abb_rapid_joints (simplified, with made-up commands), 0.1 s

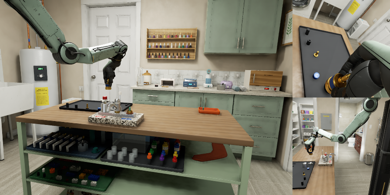R joints 15 32 74 36 -96 -70, 685 -38 1015, -1 0 -100, 47 88 0, 15, tips 20 33 148, 21 80 150, 9 54 76, -14 52 67. Torso joints 796. Base. Camera -340 -804 1143, 89 42 -17, 43 -90 2
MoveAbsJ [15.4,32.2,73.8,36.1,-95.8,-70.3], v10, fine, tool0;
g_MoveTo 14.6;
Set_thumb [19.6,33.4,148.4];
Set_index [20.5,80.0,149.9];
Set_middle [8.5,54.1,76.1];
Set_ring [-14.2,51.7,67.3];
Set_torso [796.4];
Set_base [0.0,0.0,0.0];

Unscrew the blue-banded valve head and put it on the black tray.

MoveAbsJ [11.0,32.2,69.4,34.8,-87.9,-67.6], v400, fine, tool0;
g_MoveTo 0.0;
Set_thumb [21.2,58.4,140.4];
Set_index [24.4,55.2,141.9];
Set_middle [8.5,53.6,76.4];
Set_ring [-14.3,51.8,67.3];
Set_base [0.1,0.0,0.0];
